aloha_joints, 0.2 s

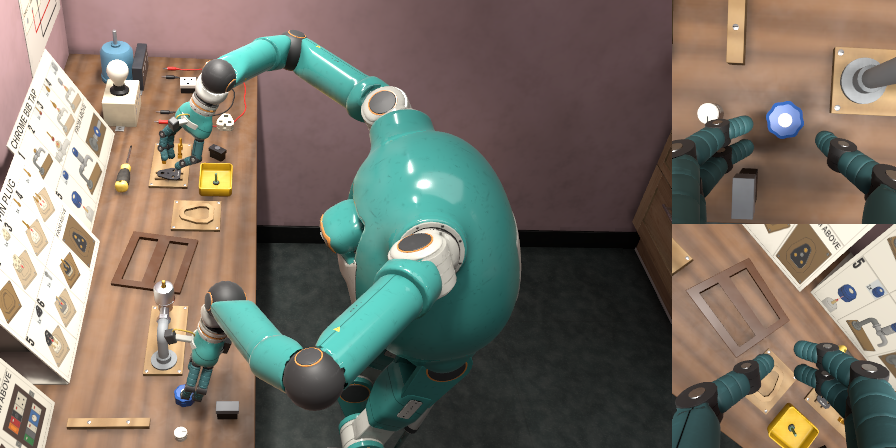R joints 77 73 -45 116 -104 87 -82, 514 -242 240, 43 4 -90, 70 -64 30, 17, tips 0 -17 145, 12 17 147, -12 16 146. L joints 82 74 -82 121 -114 67 -18, 456 239 63, 29 0 -96, -1 -100 -1, 54, tips 0 36 145, 12 -35 146, -12 -34 146. Torso joints 466. Base. Camera 362 1263 1381, -11 -74 -66, -99 8 8
[1.424, 1.285, -1.429, 2.115, -1.994, 1.169, -0.317, 0.43, 0.000, 0.036, 0.145, 0.012, -0.035, 0.146, -0.012, -0.034, 0.146, 1.352, 1.282, -0.793, 2.022, -1.809, 1.523, -1.424, 0.13, 0.000, -0.017, 0.145, 0.012, 0.017, 0.147, -0.012, 0.016, 0.146, 0.466, 0.000, 0.000, 0.000]

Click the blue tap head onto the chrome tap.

[1.397, 1.254, -1.439, 2.075, -2.025, 1.147, -0.322, 0.43, 0.000, 0.037, 0.145, 0.012, -0.035, 0.146, -0.012, -0.035, 0.146, 1.352, 1.282, -0.793, 2.022, -1.810, 1.524, -1.424, 0.13, 0.000, -0.018, 0.145, 0.012, 0.017, 0.147, -0.012, 0.016, 0.146, 0.466, 0.000, 0.000, 0.000]
